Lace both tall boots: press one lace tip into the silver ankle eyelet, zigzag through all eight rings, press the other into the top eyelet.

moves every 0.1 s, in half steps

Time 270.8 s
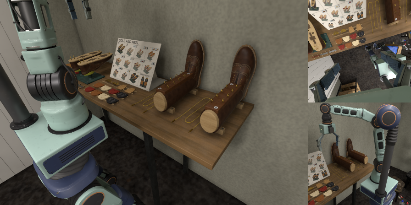C533 R412518472501600496573496432138e417462388

hold
R500494500
R500480500e500482500
R500466500e500464500
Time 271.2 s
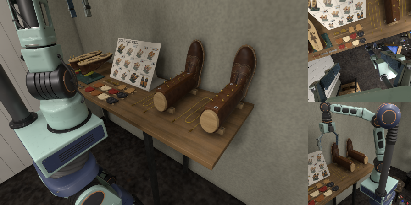C533 R412515473501600496573496432138e417461388

R500462500e500456500
R500470500e500464500
R500484500e500480500
hold
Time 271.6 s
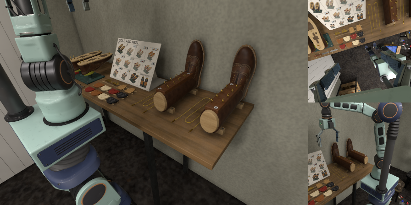C533 R412510472501600496573496432138e417454388

hold
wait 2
B503499500
B512497500
B522495500
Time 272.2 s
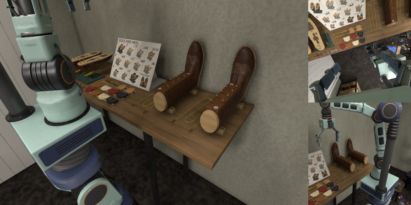C533 R413509473501600496573496432138e419454389

B525495500
B516497500
hold
hold
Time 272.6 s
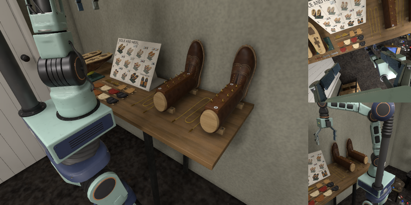C533 R420510478501600495573496432138e425454394

hold
hold
hold
hold
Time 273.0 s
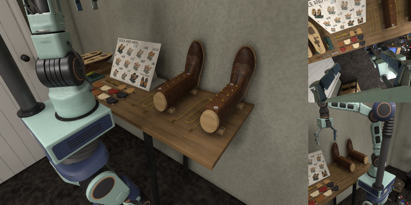C533 R419510478501600496573496432138e424454393

R508506493500498500460
R520512484498498501460
R539522467497496503460
R557534452493494505460
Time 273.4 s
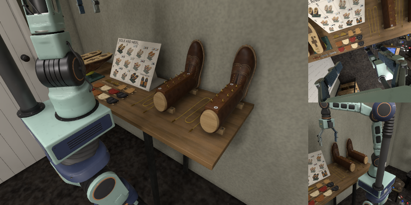C533 R423512474500600495574496433120e425453390

R573544436491492505460
R583550430491490505460
R590554424491490505460
R590554424491490505460
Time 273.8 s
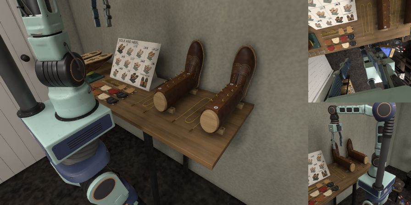C533 R441523459496599488579496439063e426452380

R590554426491488505463
R590554424489488506500
R590554424489490506500
R590554424489490504500
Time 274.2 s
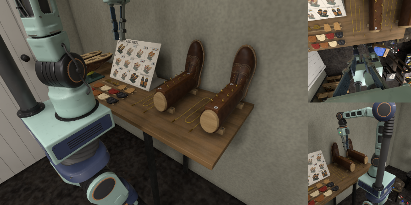C533 R461535442492598481584497446026e428452378

R592554423491488503500
R592556423491488505500
R592556423489488504500
R590554426489488504500
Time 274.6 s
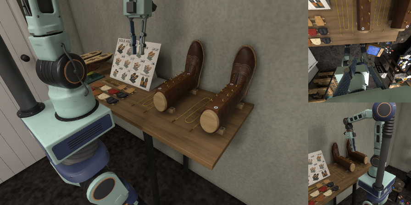C533 R481547425489596473588497453026e432452382

R592554425491490503500
R592554425491490503500
R592554425491488503500
R592556429491488503500
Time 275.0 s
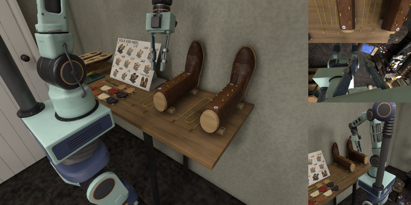C533 R499558410487593467591499460026e442455393

R590564432491488503500
R587574441489488504500
R575586461477492506500
R563596480465494510500e594590605
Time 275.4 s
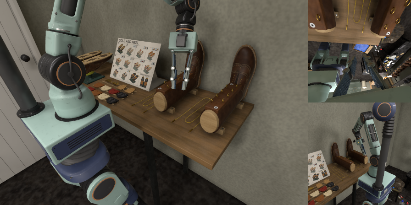C533 R519576395484588455594501467026e460465406

R546604505460496512500
R531606521455496512500
R519604525457498511500
R512604521465498508500
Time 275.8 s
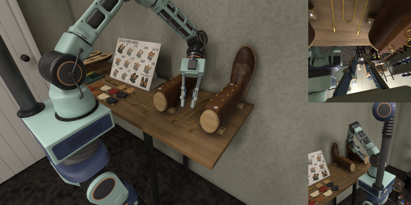C533 R526598397476567430595501469026e478493430

R505592507480498505500
R497580492
R496556489
R495536493
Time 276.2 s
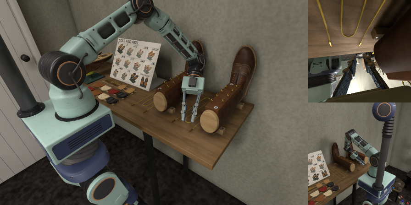C533 R527615396475560424595501469026e484510435

R497516497
R500506500
hold
hold
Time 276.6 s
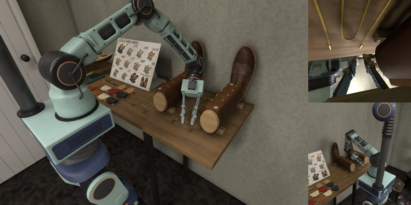C533 R526618396475560424595500469026e484511436

hold
R500500500500500500495
R502502499
R506504500
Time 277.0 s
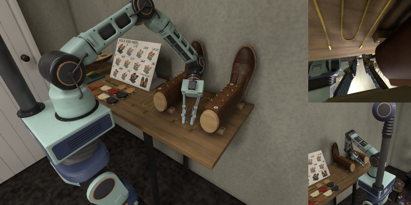C533 R527618396476560424595500469021e484511436

R509506501
R509508501
R507508502
R510508503
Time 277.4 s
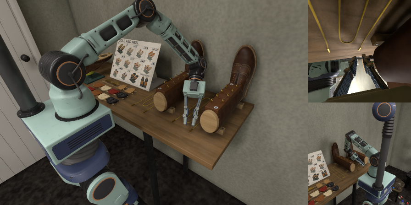C533 R528619396475560424595500469021e486513435

R510508503499500498500
R509508501
R507508502
R507508502
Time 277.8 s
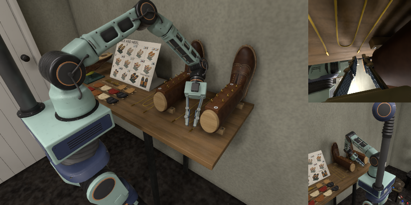C533 R530621397476560424595500469021e487516435

R507508502
R504508501
R502510499
R500510500
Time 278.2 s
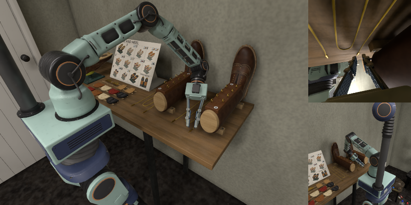C533 R531623397476560424595500469021e488518435

R500510500
R500510500
R500510500
R500510500
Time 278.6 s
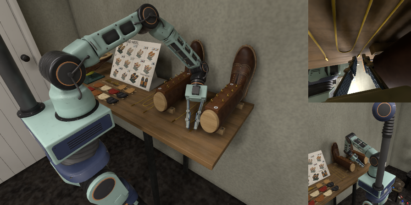C533 R531625397476560424595500469021e488519436

R500510500
R500510500
R500500500
hold
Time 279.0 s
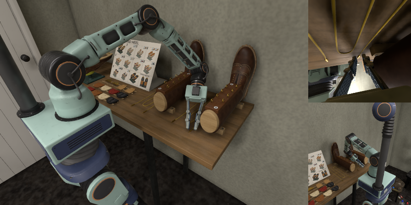C533 R531626397476560424595500469021e488520436

hold
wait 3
R499500498
R499500496
R501500496
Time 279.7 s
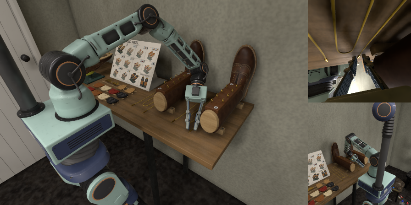C533 R531626396476560424595500469021e488520436

hold
hold
R500500500500502500479
hold
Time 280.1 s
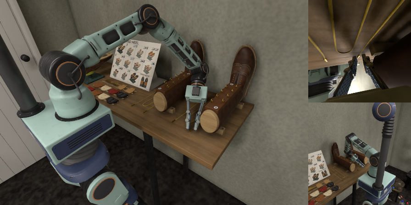C533 R531626396475560424595500469017e488520435

R500502500500500500500
hold
hold
hold
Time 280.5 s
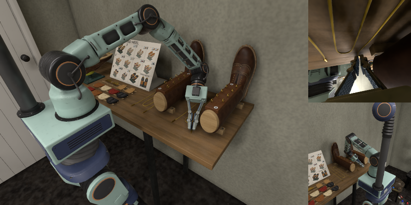C533 R531626396475560424595499469006e489520435

hold
hold
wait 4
R499490503504500499500
R499474504511500496500
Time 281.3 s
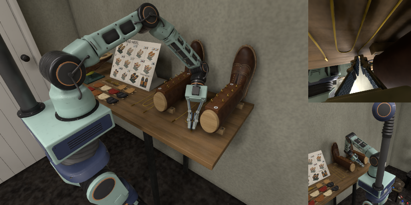C533 R531626396476561425595500469006e488519435

R500450506521500493500
R500432511529500492500
R501424515535502490500
R506420517536502489500
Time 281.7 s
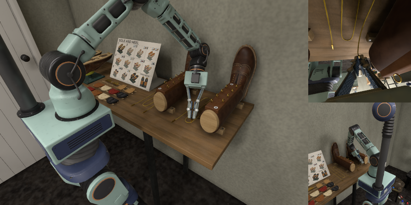C533 R531610399481579442595500469006e483497427

R516418522540504486500
R525420529545510482500
R535420534550512480500
R543422538551514478500
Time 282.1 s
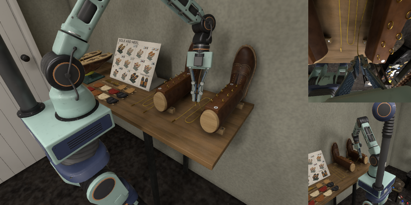C533 R538592406491596474592498462006e475476410

R548426540553514477500
R553436543553512477500
R562446544551508478500
R569458546548502481500
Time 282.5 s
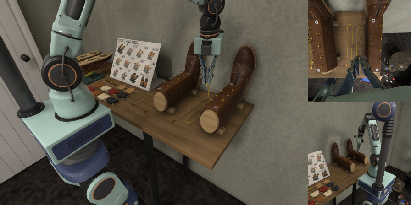C533 R550579416507599513589500454006e469466395

R579474550545494482500
R586488550541486483500
R590502551539482484500
R588510550538480487500
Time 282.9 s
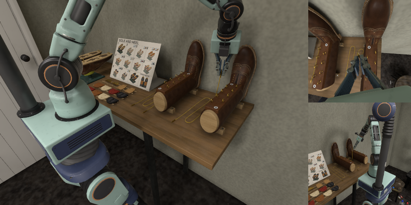C533 R568577427514589543593502464006e479471386

R577516538534482488500
R562520525528488488500
R538528506516494492500
R519532489
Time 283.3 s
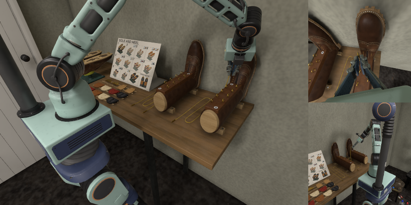C533 R580581431515580558596502472006e492481379

R511530483
R507524483
R503514490
R499506498
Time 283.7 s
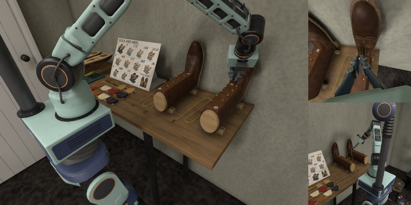C533 R581585428516580558596502472006e494484377

hold
hold
hold
hold
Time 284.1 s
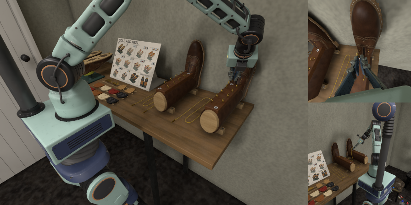C533 R581585428516580558596502472006e494484377

hold
R500502500
R501508502
R501510504
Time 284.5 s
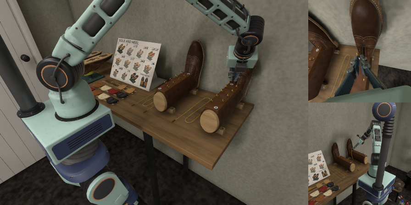C533 R581586428515580558596502472006e495485377

R501510504
R501510502
R501510502
hold
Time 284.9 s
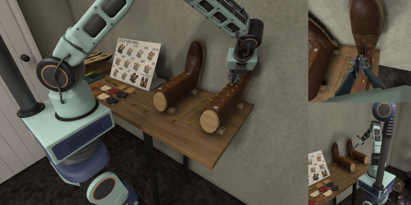C533 R581588429515580558596502472006e496486378

R500504500
R500504500
R500506500
hold
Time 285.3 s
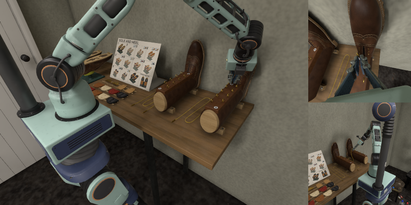C533 R581589429515580558596502472006e496486378

R500504500
R500504500e502502506
R500504500e502502506
R500506500e503502503
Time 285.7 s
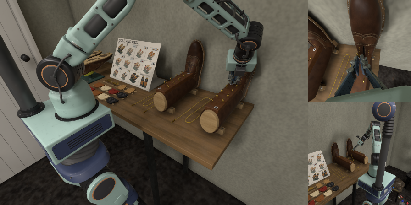C533 R581590429515580558596502472006e496486378

Re503504501
R500506500
R500506500
R500506500
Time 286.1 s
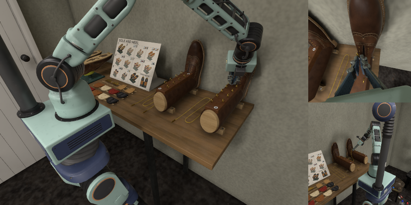C533 R581590429516580558596502472006e496487378

R500508500
R500510500
R500510500
R500500500500500500500
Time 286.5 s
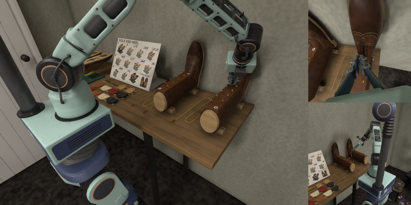C533 R581591429516580558596502472006e496487378

hold
hold
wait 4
R500504500496500501500
R500508500494500502500
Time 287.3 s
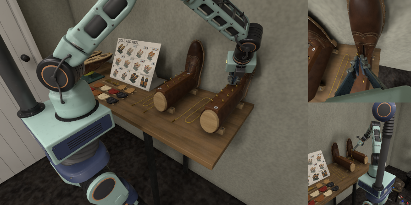C533 R581590429515580557596502472006e496487378

R500512500494500502500
R500516500494500502500
R500520500492500503500
R500520500492500503500
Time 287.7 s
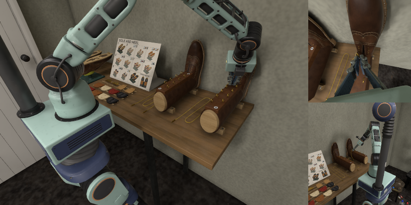C533 R581591429515582555596501472006e497487380

R500520500492500503500
R500522500493500505500
hold
hold
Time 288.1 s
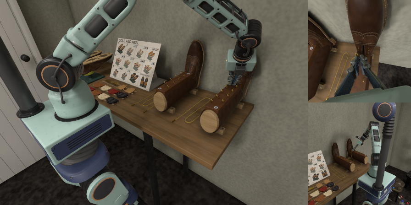C533 R582591429514584553596502472006e497488382

hold
R500512500
R500500500
R500498500
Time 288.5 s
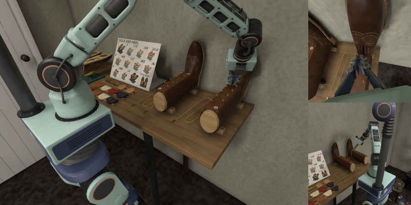C533 R582591429513585552596502472006e496487382

hold
hold
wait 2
R500498500500500500516
hold
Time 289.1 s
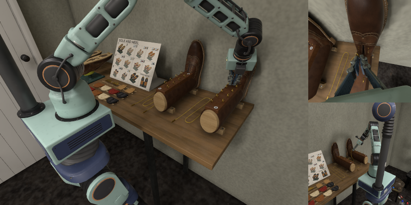C533 R582591429513585551596502472008e496487382

hold
hold
R499496496
R497484492
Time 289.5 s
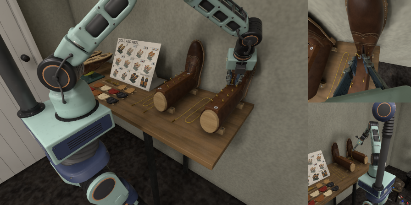C533 R581591429513585551596502472022e496487382

R495468487
R491452480
R475450477496502501504
R454460478492510503500
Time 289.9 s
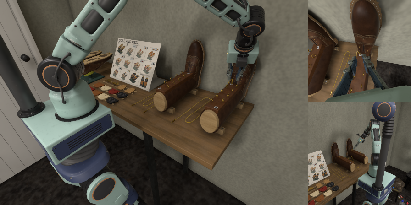C533 R579582424514585550596502471022e491481381

R425476486489518506500
R396486488486524509500
R378492486482528510500
R372494486481528511500
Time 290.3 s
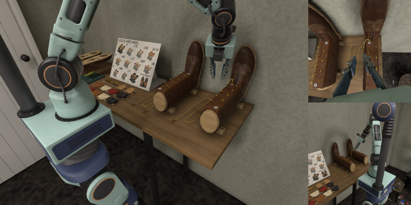C533 R558578421517591539589503455026e472466384

R370496487481528513500
R370500487481530513500
R378514486481528513500
R386538483481528513500
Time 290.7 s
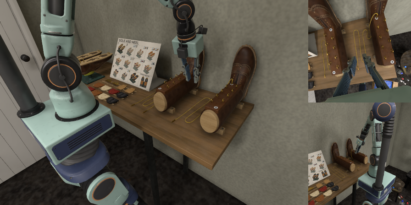C533 R530578418517596522577501436026e450456385

R411566483486522509500
R443590484
R472604487
R487606488499500503500
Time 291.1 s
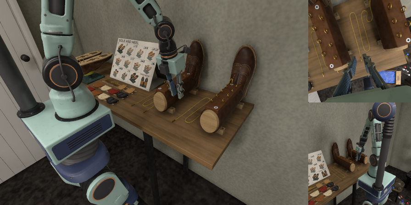C533 R516596414515598515570500429026e453458388

R492600490
R495588493
R499568496
R500544500
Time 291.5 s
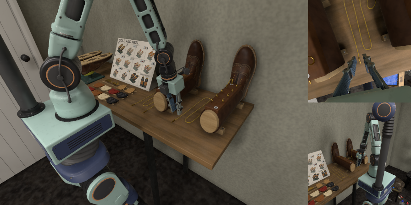C533 R515615413514598515570500429026e471466390

R500524500
R500508500
hold
hold
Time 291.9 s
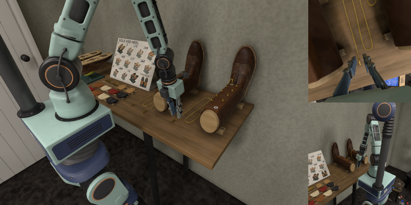C533 R515618413514598515570500429026e474468389

hold
hold
R497512503500500500492
R491524505
R491530505
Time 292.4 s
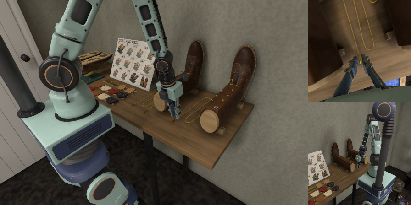C533 R514622413514598515570500429018e476469389

R495528504
R498524501
R500518500499498498500
R500510500
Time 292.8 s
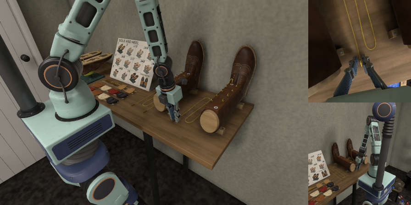C533 R513626414515598515571500429018e481473388

R500506500
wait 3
R500504500
R500502500498500501482
R500500500
